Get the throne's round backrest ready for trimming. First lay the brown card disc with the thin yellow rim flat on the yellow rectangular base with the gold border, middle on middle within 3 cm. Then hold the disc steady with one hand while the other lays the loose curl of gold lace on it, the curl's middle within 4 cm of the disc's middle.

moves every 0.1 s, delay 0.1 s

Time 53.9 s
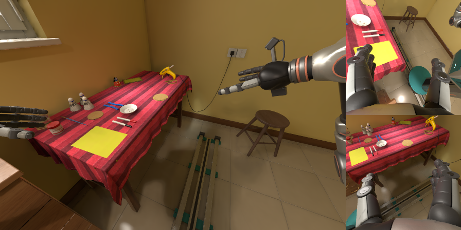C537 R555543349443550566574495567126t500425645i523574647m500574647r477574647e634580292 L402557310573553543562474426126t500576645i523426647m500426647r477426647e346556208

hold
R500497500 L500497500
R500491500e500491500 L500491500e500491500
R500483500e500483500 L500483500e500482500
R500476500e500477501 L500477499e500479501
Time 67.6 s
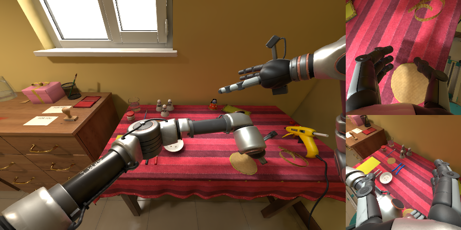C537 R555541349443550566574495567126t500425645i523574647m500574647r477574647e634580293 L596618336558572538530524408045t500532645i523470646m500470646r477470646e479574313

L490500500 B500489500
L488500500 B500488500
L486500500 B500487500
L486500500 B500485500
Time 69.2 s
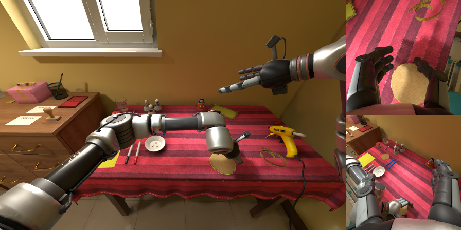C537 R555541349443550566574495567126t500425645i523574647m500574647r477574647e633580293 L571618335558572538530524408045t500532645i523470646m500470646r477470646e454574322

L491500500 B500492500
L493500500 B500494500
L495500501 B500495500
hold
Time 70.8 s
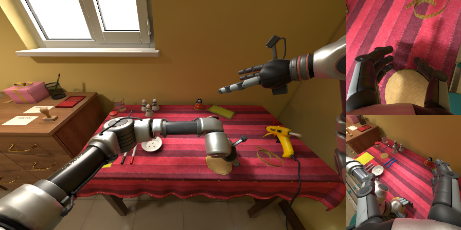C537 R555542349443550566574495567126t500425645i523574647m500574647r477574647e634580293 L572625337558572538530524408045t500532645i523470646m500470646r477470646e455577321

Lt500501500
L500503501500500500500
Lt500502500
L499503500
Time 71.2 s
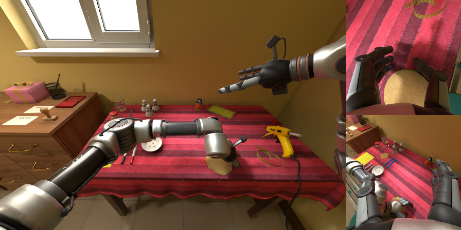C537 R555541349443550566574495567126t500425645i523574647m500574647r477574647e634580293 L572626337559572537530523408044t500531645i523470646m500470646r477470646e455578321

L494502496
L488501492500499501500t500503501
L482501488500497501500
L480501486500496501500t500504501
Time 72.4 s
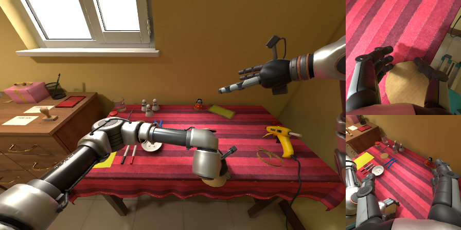C537 R555542349443550566574495567126t500425645i523574647m500574647r477574647e634580293 L555625323551573545544523413046t500533645i523470646m500470646r477469647e446578323

L495494496504503504500
L496487497508508507500
L493485493510510509500t500499500
L490489489511511509500
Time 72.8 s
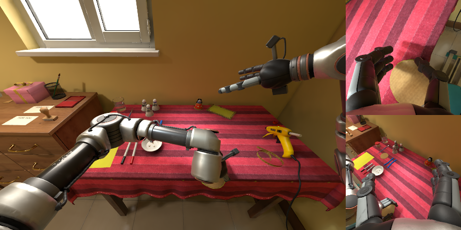C537 R555541349443550566574495567126t500425645i523574647m500574647r477574647e634580293 L553622321549573548536533413047t500535645i523470646m500470646r477469647e446574323

L487494487511512509500
L485497486511512509500
L485498485511511509500
L485499485510511509500
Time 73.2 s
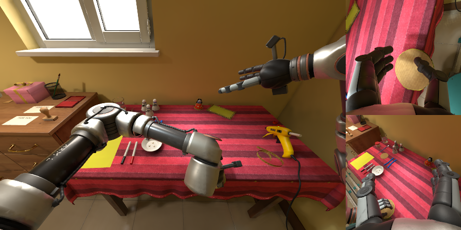C537 R555541349443550566574495567126t500425645i523574647m500574647r477574647e634580293 L547619315548571551514552416047t500534645i523470646m500470646r477469647e446565324

L485499485510511509500
L485499485510511509500
L486499485511511509500
L486500485511511509500
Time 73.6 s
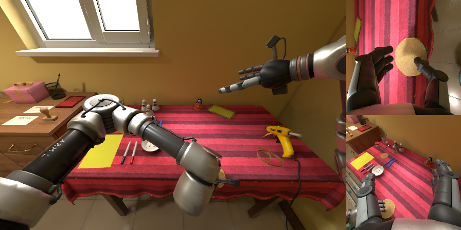C537 R555541349443550566574495567126t500425645i523574647m500574647r477574647e634580293 L540619308548569554493565424046t500534645i523470646m500470646r477469647e447558325

L487505485510511509500
L489510487510511509500
L495517491511512509500
L501522496510511509500
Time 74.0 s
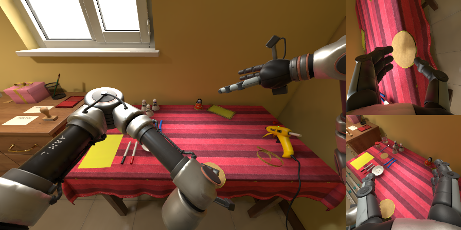C537 R555541349443550566574495567126t500425645i523574647m500574647r477574647e634580293 L535621303549566557474573437046t500534645i523470646m500470646r477469647e451552324

L507520503507508507500
L510515508505505504500
L510508509
L508503509
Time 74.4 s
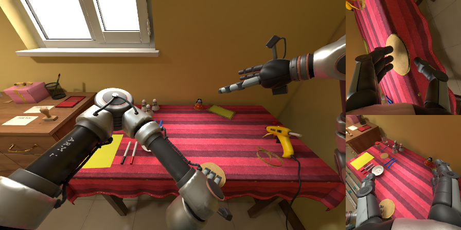C537 R555542349443550566574495567126t500425645i523574647m500574647r477574647e634580293 L538629304550564559459577451046t500534645i523470646m500470646r477469647e457552323

hold
hold
L500499500
hold
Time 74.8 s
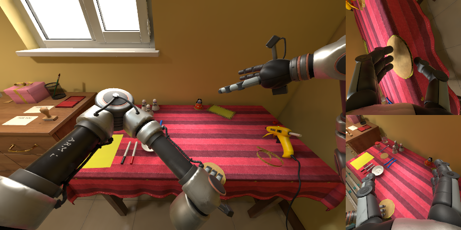C537 R555541349443550566574495567126t500425645i523574647m500574647r477574647e634580293 L540630306550564558459577451046t500534645i523470646m500470646r477469647e458552323

Lt500496500i500503500m500503500r500503500
Lt500494500i500505500m500505500r500505500
hold
Lt500494499i500505500m500505500r500505500
Lt500494499i500505500m500505500r500505500
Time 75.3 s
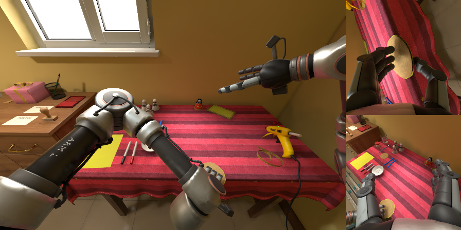C537 R555542349443550566574495567126t500425645i523574647m500574647r477574647e634580293 L540630306550564558459577451039t500529645i523473646m500473646r477473646e457552323

Lt500494500i500505500m500505500r500505500
Lt500495500i500505500m500505500r500505500
Lt500495500i500505500m500505500r500505500
Lt500495500i500505500m500505500r500505500
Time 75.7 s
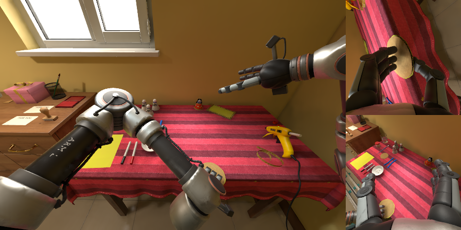C537 R555542349443550566574495567126t500425645i523574647m500574647r477574647e634580293 L540630306550564558459577451029t500524645i523478646m500478646r477478646e457552323

Lt500495500i500505500m500505500r500505500
Lt500495500i500505500m500505500r500505500
Lt500495500i500505500m500505500r500505500
Lt500495500i500505500m500505500r500505500
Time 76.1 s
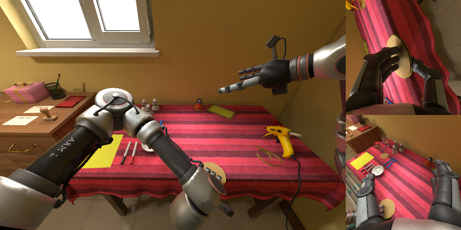C537 R555541349443550566574495567126t500425645i523574647m500574647r477574647e634580293 L540630306550564558459577451018t500519645i523484646m500484646r477483646e457552323

Lt500498500i500505500m500505500r500505500
Lt500498499i500501499m500501499r500501499
Lt500492497i500503498m500503498r500503498
L500501500t500486494i500506497m500506497r500506497
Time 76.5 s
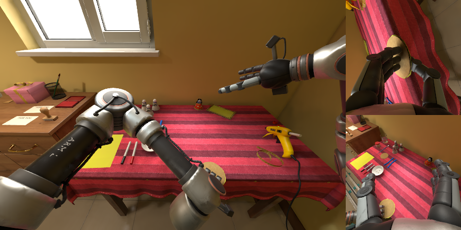C537 R555541349443550566574495567126t500425645i523574647m500574647r477574647e634580293 L540629306550564559459577451012t500516645i523487647m500487647r477487647e457552323

Lt500485493i500507497m500507497r500507497
L500499500t500488495i500508497m500508497r500508497
L500492502m500509497r500509497
L500483504t500491497i500509497
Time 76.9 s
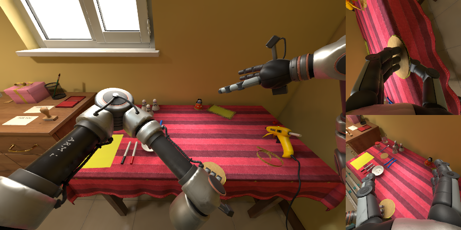C537 R555542349443550566574495567126t500425645i523574647m500574647r477574647e634580293 L540629306550563559459577451007t500511643i523487646m500487646r477487646e458552323

L499473507e487481501
L499466512e481477501
L498463521500499500500t500491496m500506498r500506498
L498463529500497500500t500492497
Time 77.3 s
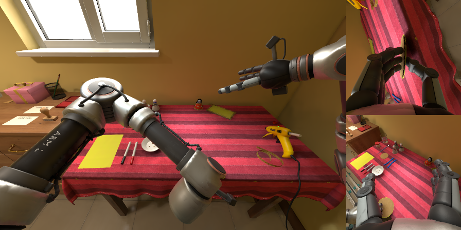C537 R555542349443550566574495567126t500425645i523574647m500574647r477574647e634580293 L539618309550564559459577451001t500509643i523491645m500491645r477491645e452544323

L498468536500496500500i500506498m500506498r500506498
L497474542500496500500
L496479546501495500500
L496483548501495499500m500507498r500506498
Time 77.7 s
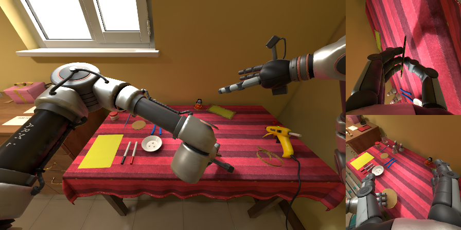C537 R555542349443550566574495567126t500425645i523574647m500574647r477574647e634580293 L538603327546564562462577449000t500508642i523491645m500491645r477491645e442534322

L496489548500495499500
L496495549501496500500
L495498550501496500500
L495499550501495499500
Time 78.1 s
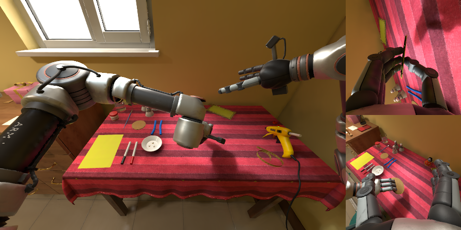C537 R555542349443550566574495567126t500425645i523574647m500574647r477574647e634580293 L536599349541563565466577447000t500509643i523492645m500492646r477491646e435533322

L495500550501495499500
L496501549501495500500
L496500549501495500500
L496500547501496499500
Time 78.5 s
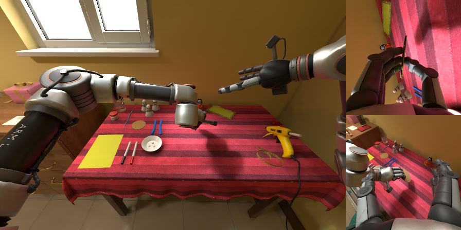C537 R555542349444550566574495567126t500425645i523574647m500574647r477574647e634580293 L534599371536563569470578445000t500509643i523492645m500492646r477491646e433536322

L496500544501496499500
L497501539501496500500i500506498m500507497r500507497
L498501534501497500500
L499500529501497499500
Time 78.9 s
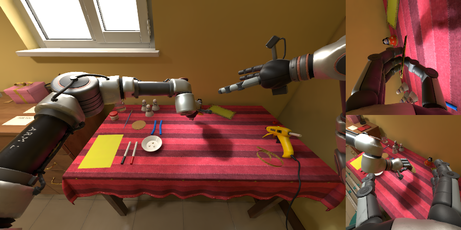C537 R555542349444550566574495567126t500425645i523574647m500574647r477574647e634580293 L532599390532562571474578444000t500509643i523492646m500492646r477492646e436540323

L498500523
L498501517500499500500
L499500509500499500500
hold
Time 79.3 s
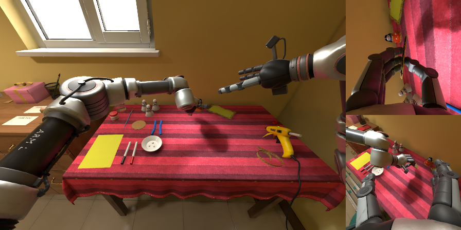C537 R555542349443550566574495567126t500425645i523574647m500574647r477574647e634580293 L531599399531562572475578443000t500509643i523492646m500492646r477492646e439544324

L501500500
hold
L500500500
B500493500
B500481500
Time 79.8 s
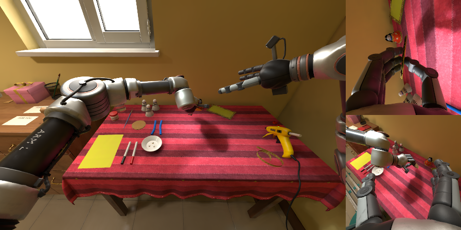C537 R555542349443550566574495567126t500425645i523574647m500574647r477574647e634580293 L531599400531562572476579443000t500509643i523492646m500492646r477492646e439544324

B500468501
B499457501
Lt500493498i500507497m500508496 B499448501
B501442501
